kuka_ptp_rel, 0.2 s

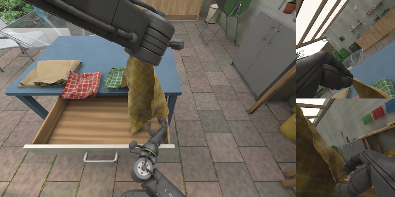R joints -9 3 -52 110 -87 -76 143, 417 -29 825, 93 19 -31, 28 -92 26, 28, tips 12 19 104, 18 60 105, 3 60 105, -10 60 102, -23 61 92. L joints 148 8 -126 117 69 -78 123, 517 42 1122, 50 17 -85, -80 -26 -53, 0, tips 12 -34 105, 19 -41 105, 2 -39 106, -11 -38 102, -23 -40 91. Torso joints 659. Base. Head 0 50. Camera 129 0 1325, 64 0 -77, 0 -100 0

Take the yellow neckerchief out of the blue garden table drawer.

R: PTP_REL {A1 0.89, A2 -2.39, A3 2.83, A4 -3.15, A5 -0.18, A6 3.02, A7 0.58}
R: GRIP(28.7)
